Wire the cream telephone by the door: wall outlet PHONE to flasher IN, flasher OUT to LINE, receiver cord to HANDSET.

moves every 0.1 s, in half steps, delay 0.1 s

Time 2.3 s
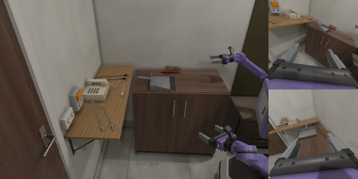C532 R657675636402512517518503598094e777715604 L588682434459528587590496543094e680712370

hold
R500498500 L500498500
R500490500e500492500 L500492500e500492500
R500480500e500482500 L500482500e500482500
R500470500e500470500 L500470500e500470500
R500460500e500458500 L500460500e500458500
R500450500e500450500 L500448500e500450500
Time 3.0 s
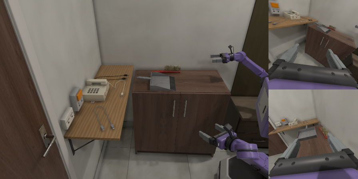C532 R657672636402512517518503598094e777713605 L588679434459528587590496543094e680709370

R500438500e498442502 L500438500e498442500
R500430500e496436504 L500430500e496438498
R500430500e498436504 L500430500e496438498
R500436500e498440502 L500436500e498440500
R500442500e500442500 L500442500e500442500
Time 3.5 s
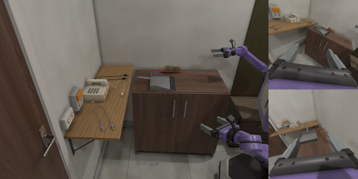C532 R657659636402512517518503598094e776702605 L588666434459528587590496543094e679698370

R500444500e500444498 L500444500e502442500
R500444500e502442498 L500442500e502442500
R500442500e502440500 L500440500e502440500
R500440500e500440500 L500440500e500442500
R500438500e500440500 L500440500e500440500
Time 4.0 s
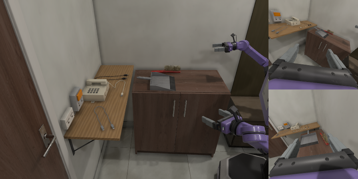C532 R657648636402512517518503598094e776690605 L588654434459528587590496543094e679686370

R500438500e500440500 L500440500e500440500
R500442500e502440500 L500442500e502440500
R502442500e500442500 L500442500e500442500
R502444500e500444500 L500444500e500444500
R500442500e500446500 L500442500e500444500
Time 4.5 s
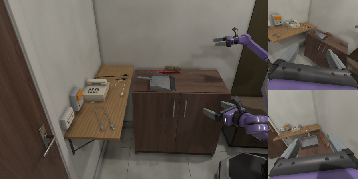C532 R657635636402512517518503598094e776678605 L588643434459528587590496543094e679674370

R500442500e500444500 L500442500e500444500
R500446500e500444500 L500444500e502444500
R500446500e500446500 L500446500e500446500
R500448500e500446500 L500446500e500446500
R500446500e500446500 L500446500e500448500
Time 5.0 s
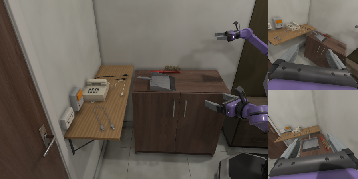C532 R657624636402512517518503598094e776667605 L588631434459528587590496543094e679663370

R500446500e500446500 L500446500e500446500
R500446500e500446500 L500446500e502446500
R500446500e500446500 L502446500e502446500
R500448500e500446500 L502448500e502446500
R500448500e500448500 L500448500e500448500
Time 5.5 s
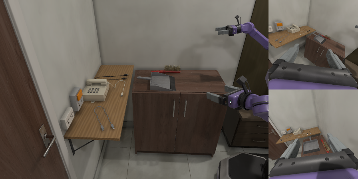C532 R657613636402512517518503598094e776656605 L588620434459528587590496543094e679652370

R500452500e502450498 L500452500e502450500
R500458500e502452496 L500458500e504452502
R500468500e503462494 L500468500e506462502
R500480500e502474496 L500480500e504474502
hold
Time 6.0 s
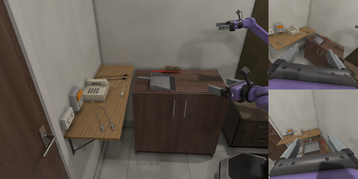C532 R657605636402512517518503598094e777646605 L588612434459528587590496543094e680642370

hold
hold
hold
R482516481498502494460
R463534463497504486460
R439550447496506480460
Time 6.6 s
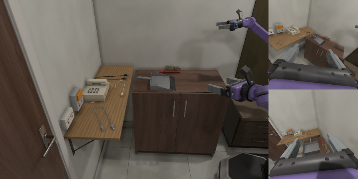C532 R657605636402513517518503598090e777644605 L588611434459528587590496543094e680641370

R427556440496506478474
R420558430494506478500
R419562420494506478500
R422564408494506478500
R425566398494506478500
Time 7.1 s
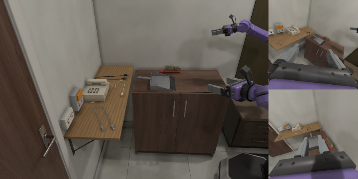C532 R643616624406527520522504597033e771634613 L588611434459528587590496543094e680641370

R429564391496506480500
R433564387496506480500
R438564383497506482500
R444564380495506482500
R456564375495506482500
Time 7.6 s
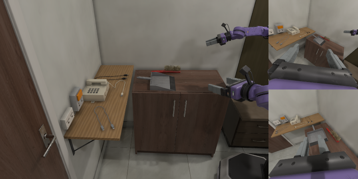C532 R628629602412541523527503596033e753613623 L588611434459528587590496543094e680641370

R463564373495506482500
R473566368495506482500
R481568367495504482500
R489568366496504480500
R499570368496504480500
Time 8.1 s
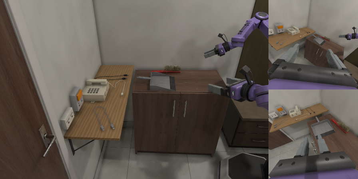C532 R621642577419552526531503595033e723591620 L588611434459528587590496543094e680641370

R517570370494506478500
R536570375494506478500
R545568386494506478500
R546562398494504478500
R532544429
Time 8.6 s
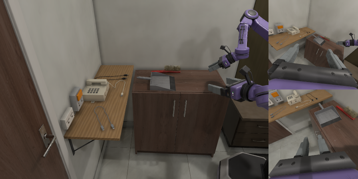C532 R624656551428564527536501593033e695584605 L588611433459528587590496543094e680641370

R519524460497502490500
R507510487
hold
hold
hold
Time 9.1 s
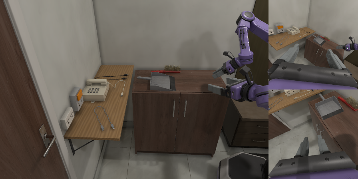C532 R628662542433569527537500593033e687585599 L588611434459528587590496543094e680641370

B500500504
B500500514
B500500530
R500498498 L502500496 B500500546
R500498496 B500500559
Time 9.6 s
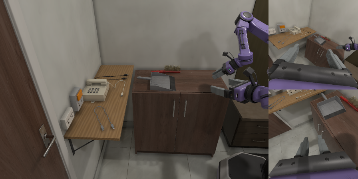C532 R626662538432569524533500594033e683585597 L590611429456528585588496547094e685641369

B500500568
R500500496 L502500496 B500500573
B500500574
R500500500 B500500570
B500500563
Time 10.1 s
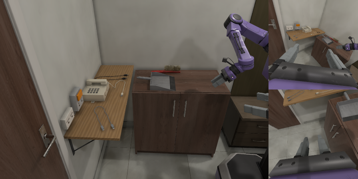C532 R617662512428569507510500600033e658585583 L609611396437528572574496567094e715641362

B500500552
B500500539
R500500504 L498500504 B500500523
B501500508
L497498506 B505500500
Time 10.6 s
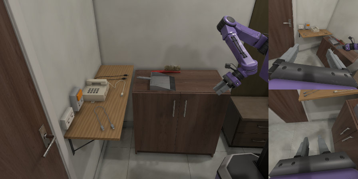C532 R615662492428569495493500600033e643585569 L627611377425528560562496578094e737641361

R498500504 B512500499
L494500502 B519500499
B526500499
B533500499
B540500500
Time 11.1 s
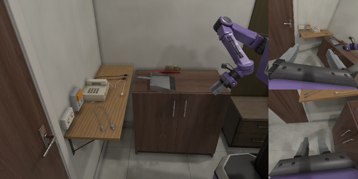C532 R608662492428569495493500600033e636585569 L620611377425528560562496578094e729641361

B546500500
B552500500
B557500500
B561500499
B565500499
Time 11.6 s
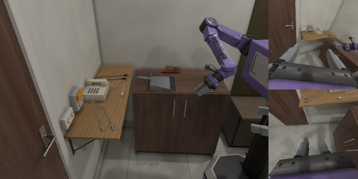C532 R583662490428569495493500600033e611585567 L595611375425528560562496578094e705641359

B569500499
B572500500
B573500500
B575500500
B575500499
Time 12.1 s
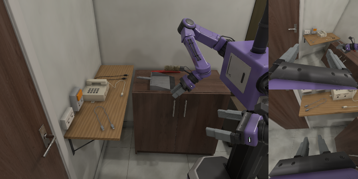C532 R547662488428569495493500600033e576585565 L558611373425528561562496578094e668641356

B575500499
B574500499
B573500500
B571500500
B568500500
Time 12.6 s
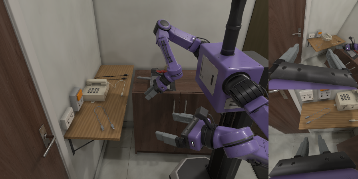C532 R508662485428569495493500600033e537585562 L519611370426528561562496578094e629641353

B564500499
B560500499
B555500499
B550500500
B544500500
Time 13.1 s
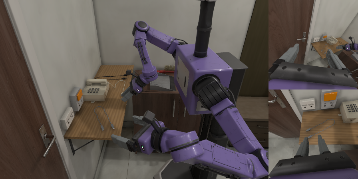C532 R475662483428570495493500600033e504585560 L486611368426528561562496578094e596641351

B538500500
B531500500
B525500500
B517500500
B510500500
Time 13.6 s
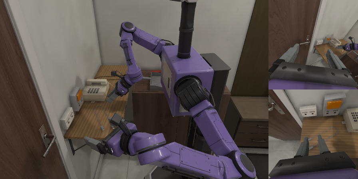C532 R456662482428570495493500600033e485585558 L467611367426528561562496578094e577641349

hold
hold
hold
hold
hold
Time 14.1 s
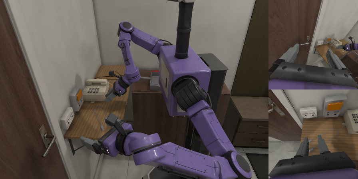C532 R454662482428569495493500600033e483585558 L465611367426528561562496578094e575641349

R494508497500486498500
R490514495500470498500
R485520493500458496500
R484522495500454496500
R483522493500452496500
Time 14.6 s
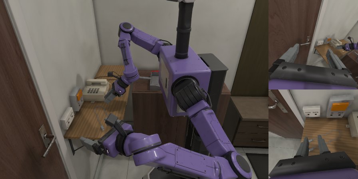C532 R453664481430570487481500598033e484588563 L465611366426528561562496578094e575641349

R483522493502452496500
R485522493502450496500
R485522493502450496500
R485522493502452496500
R486524495502452496500
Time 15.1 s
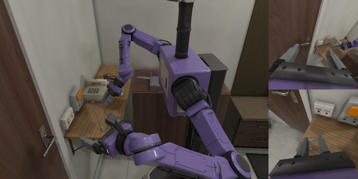C532 R449668479440573466450500586033e487594575 L465611366426528561562496578094e575641349

R486522495502452496500
R486522495502452498500
R486520495502452498500
R488522495502452498500
R490522495502452496500
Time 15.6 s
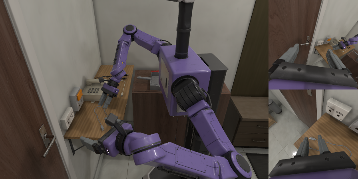C532 R446673478457575450424500565033e490595579 L465611367426528561562496578094e575641349

R488522497502452498500
R484520497502452500500
R482518497504454500500
R486520497504452500500
R490522499504452498500
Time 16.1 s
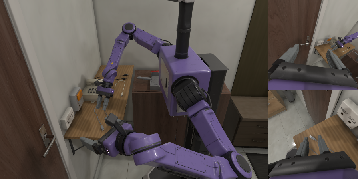C532 R444678477476577440407500537033e488592575 L465611366426528561562496578094e575641349

R490522501502450498500
R490522501502450498500
R490522499502450500500
R492524499502450500500
R494526500504450502500
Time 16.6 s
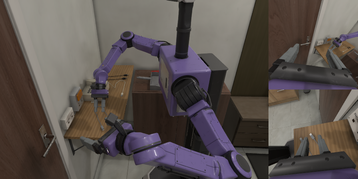C532 R441682477498578438400501504033e485606576 L465611367426528561562496578094e575641349

R496526502504452502500
R498526502502452502500
R498528502502454502500
R498536502502462500500
R500542500502474500500
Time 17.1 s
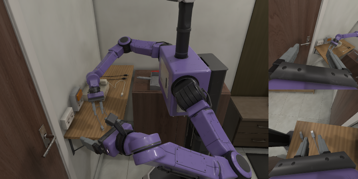C532 R440687478518580442404500471033e481613569 L465611367426528561562496578094e575641349

R500534500
R500520502
hold
hold
R500500500
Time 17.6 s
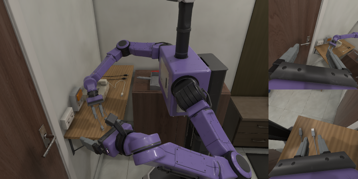C532 R440693478524580445408501460033e479617565 L465611367426528561562496578094e575641349

hold
R503508490
R512522475500502502500
R519540464
R519554460500504502500
R515558467e492524473
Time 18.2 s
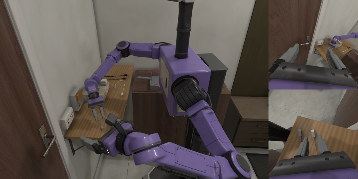C532 R441696475523581445408500461033e478618564 L465611367426528561562496578094e575641349

R510552479500504500500
R505538490
hold
R500508500
hold
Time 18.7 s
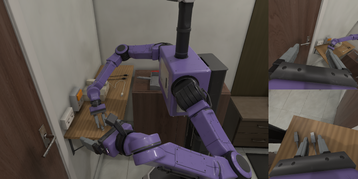C532 R444705470522581445407500462033e477622560 L465611367426528561562496578094e575641349

hold
R500500500500500500468
hold
hold
hold
